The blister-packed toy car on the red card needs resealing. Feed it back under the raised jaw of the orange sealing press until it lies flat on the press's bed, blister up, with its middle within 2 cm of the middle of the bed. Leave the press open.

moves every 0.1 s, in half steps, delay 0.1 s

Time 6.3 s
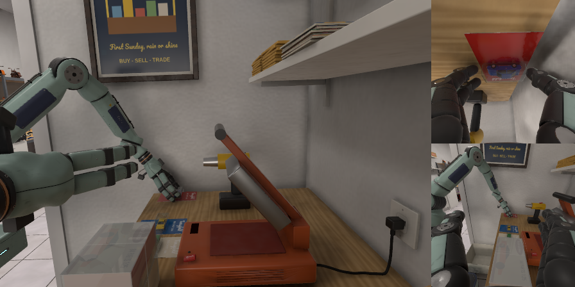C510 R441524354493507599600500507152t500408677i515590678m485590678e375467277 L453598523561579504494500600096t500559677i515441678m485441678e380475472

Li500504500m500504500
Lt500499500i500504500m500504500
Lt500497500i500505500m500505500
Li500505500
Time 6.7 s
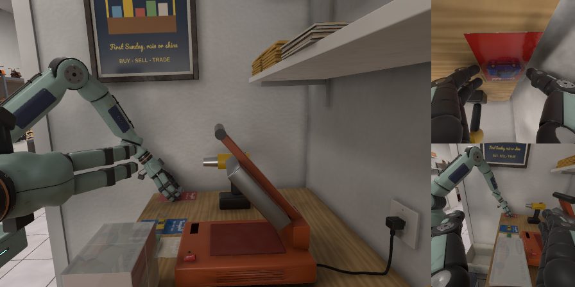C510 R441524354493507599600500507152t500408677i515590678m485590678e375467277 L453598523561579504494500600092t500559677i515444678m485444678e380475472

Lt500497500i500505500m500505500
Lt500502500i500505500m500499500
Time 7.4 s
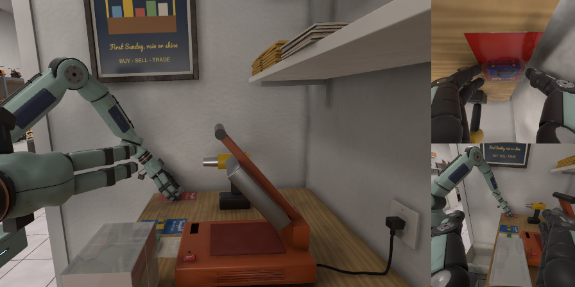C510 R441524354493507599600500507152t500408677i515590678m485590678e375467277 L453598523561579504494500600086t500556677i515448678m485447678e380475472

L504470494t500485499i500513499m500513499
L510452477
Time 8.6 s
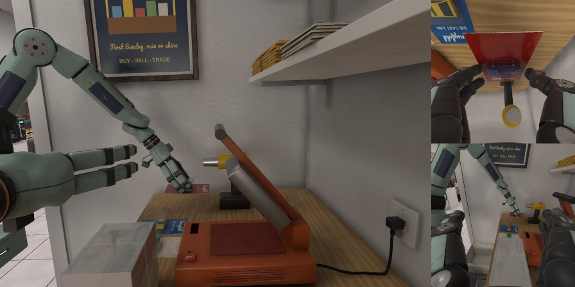C510 R441524354492507599600500508152t500408677i515590678m485590678e375467277 L471575480558581504493500600085t500556677i515449678m485448678e375460439

L539494397
L537498395
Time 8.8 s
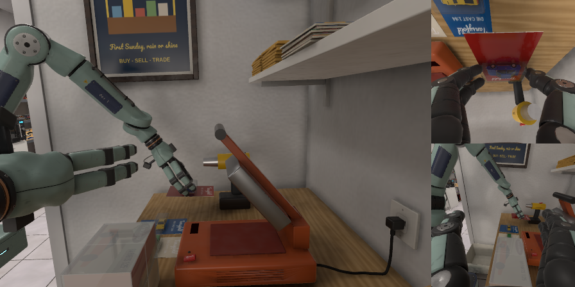C510 R441524354492507599600500508152t500408677i515590678m485590678e375467277 L476575469557582504493500600085t500556677i515449678m485448678e377460431

L535500395
L533502393
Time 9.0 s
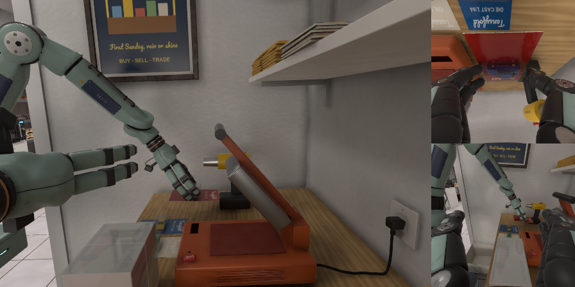C510 R441524354492507599600500508152t500408677i515590678m485590678e375467277 L481574455557582504493500600085t500556677i515449678m485448678e378461423

L529502394500502498500
L525502392
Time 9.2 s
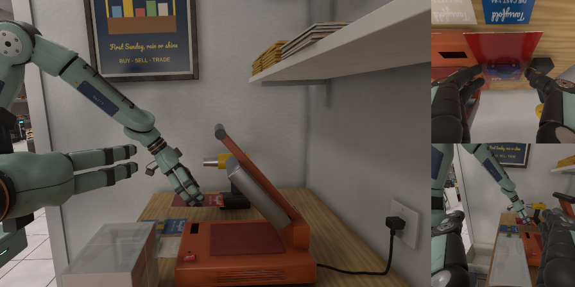C510 R441524354493507599600500507152t500408677i515590678m485590678e375467277 L484575443558582504493500600085t500556677i515449678m485448678e379463414

L521502392500502498500
L516502391500502496500
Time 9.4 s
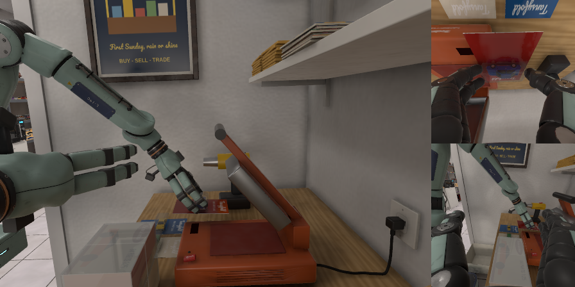C510 R441524354492507599600500507152t500408677i515590678m485590678e375467277 L486575435558581504494500600085t500556677i515449678m485448678e379465405

L515500393500502496500
L517500403500502496500
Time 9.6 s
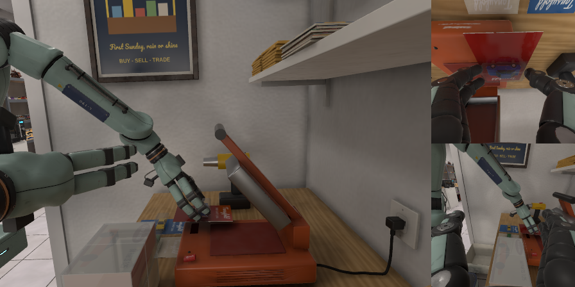C510 R441524354493507599600500507152t500408677i515590678m485590678e375467277 L487575423559581504494500600085t500556677i515449678m485448678e378467397

L524502416
L528504446
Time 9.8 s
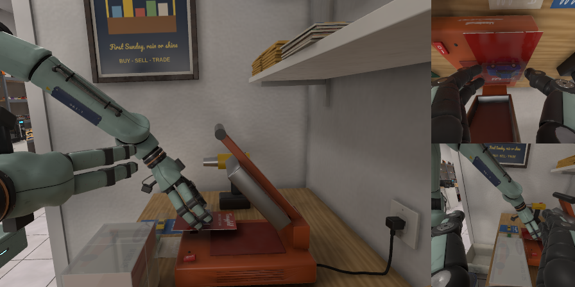C510 R441524354493507599600500507152t500408677i515590678m485590678e375467277 L490575411560580503495500600085t500556677i515449678m485448678e378470389

L528502474
L520500493
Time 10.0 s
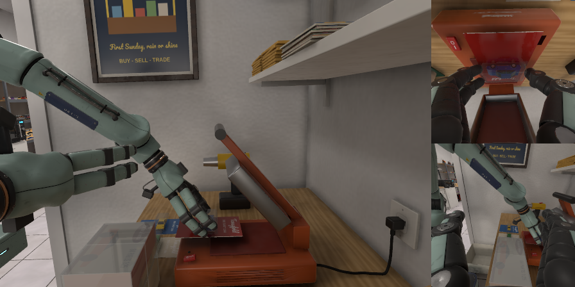C510 R441524354493507599600500507152t500408677i515590678m485590678e375467277 L493576407560580503495500600085t500556677i515449678m485448678e379473385

L510500499
hold
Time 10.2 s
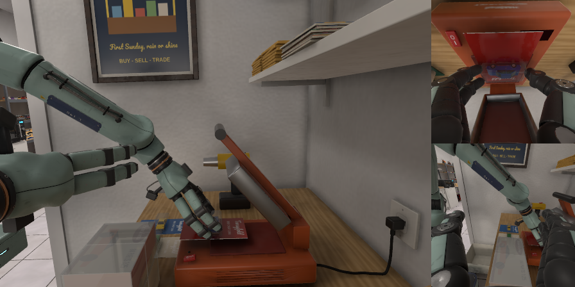C510 R441524354493507599600500507152t500408677i515590678m485590678e375467277 L495576407560580503495500600085t500556677i515449678m485448678e380474385

hold
hold
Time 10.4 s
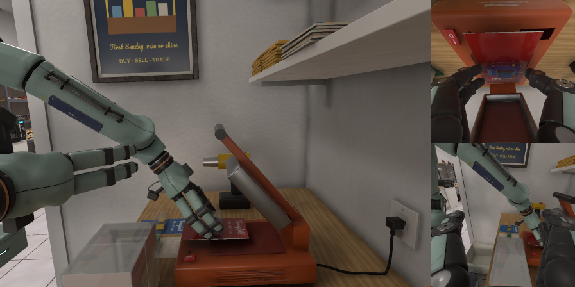C510 R441524354493507599600500507152t500408677i515590678m485590678e375467277 L495576407560580503495500600085t500556677i515449678m485448678e380474385

L514502499
L530506498
